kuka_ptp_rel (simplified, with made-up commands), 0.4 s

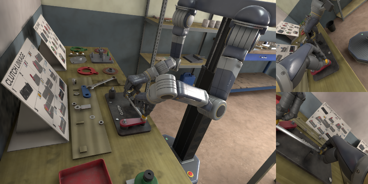R joints -20 -4 -23 101 -46 -49 49, 454 0 48, 44 3 -90, 89 11 44, 5, tips 15 34 125, 16 62 125, 7 45 63, -10 42 56, -22 42 51. L joints 34 28 -27 87 54 -110 -81, 434 184 71, 1 -2 -100, 2 100 -2, 0, tips 15 -41 123, 24 -55 126, 6 -53 122, -10 -42 58, -21 -41 53. Torso joints 660. Base. Camera 743 694 527, -38 -77 -51, -92 36 15

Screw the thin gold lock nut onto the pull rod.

R: PTP_REL {A1 -1.10, A2 1.60, A3 -1.22, A4 0.82, A5 -1.62, A6 -4.29, A7 -2.09}
R: GRIP(0.0)
L: GRIP(0.3)
